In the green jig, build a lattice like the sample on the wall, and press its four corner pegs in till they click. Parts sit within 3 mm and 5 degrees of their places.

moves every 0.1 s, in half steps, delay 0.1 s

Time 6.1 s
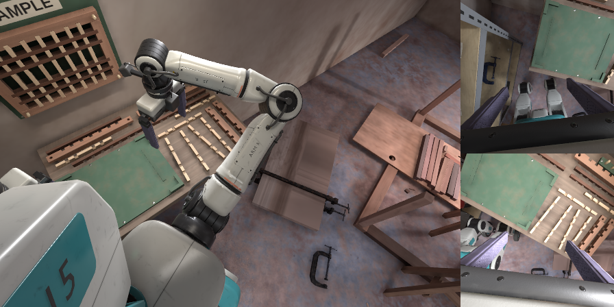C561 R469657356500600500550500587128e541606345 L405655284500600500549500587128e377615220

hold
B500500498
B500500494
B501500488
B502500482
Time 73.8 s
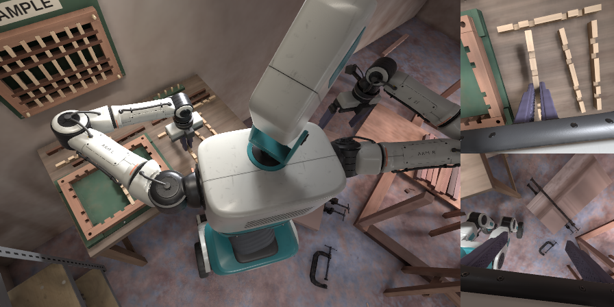C561 R616674379500600500597500524128e668614325 L473716373500600500581500558011e409638335

L408496447
L408500447498498502500
L410502447498496502500
L410502447
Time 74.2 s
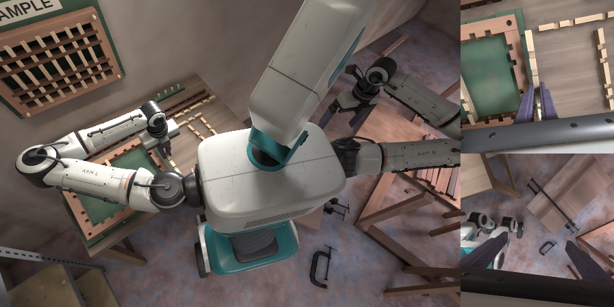C561 R616674379500600500597500524128e668614325 L452715361500600500580500560011e401640307

L408500447500498502500
L408500449
L412504449498498502500
L417508453498496500500
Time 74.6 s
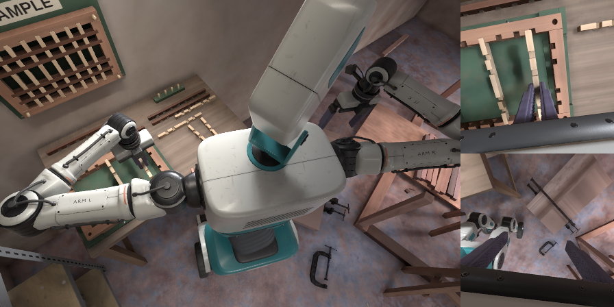C561 R616674379500600500597500524128e668614325 L432716349500600500579500561011e403642280

L439516465e521510439
L464522479
L485514493
L496504498500500502500
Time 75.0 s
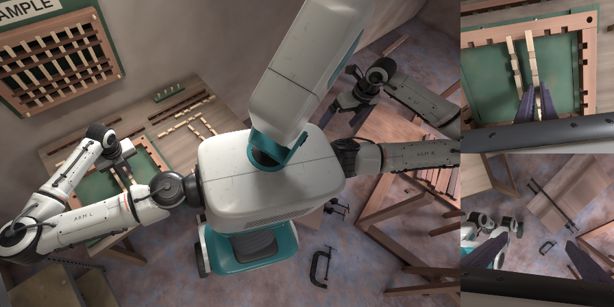C561 R616674379500600500597500524128e668614325 L423719344501600500578499562011e406643271

hold
hold
L500504500
L500508502
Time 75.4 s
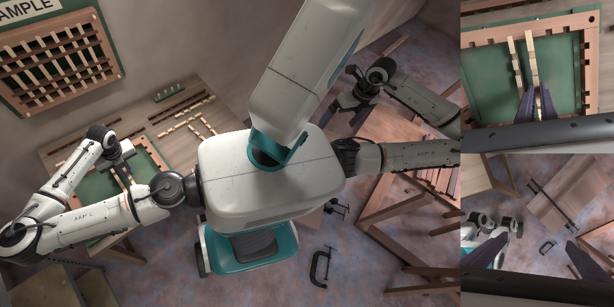C561 R616674379500600500597500524128e668614325 L423720344500600500578500562011e406643271

L500510502
L500514500
L500516498
L500520498
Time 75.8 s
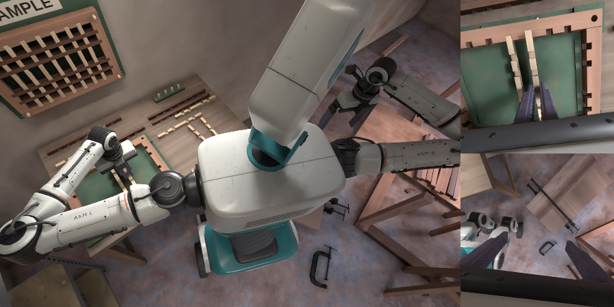C561 R616674379500600500597500524128e668614325 L423723344500600500578500562011e406643272

L500520502
L500518500
L500512500
hold
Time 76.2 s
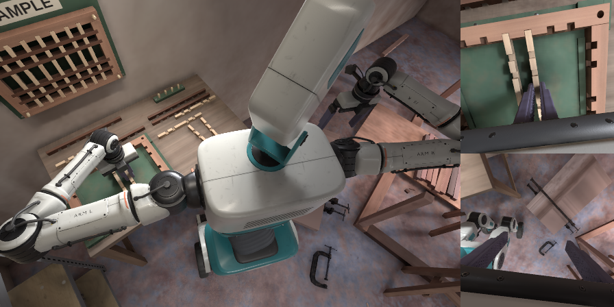C561 R616674379500600500597500524128e668614325 L423726344500600500578500562011e405642273

hold
L500504500500500500510
hold
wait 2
L500496500
